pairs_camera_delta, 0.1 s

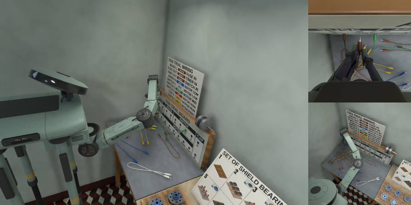R 21 35 1434, 11 84 53, 41 45 -79, 11. Base. Camera 867, 7 -89 -46

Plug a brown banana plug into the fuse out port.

position x=+2 y=-1 z=+1 rotation rx=-0.3 ry=-0.7 rz=+1.2 grip=-11
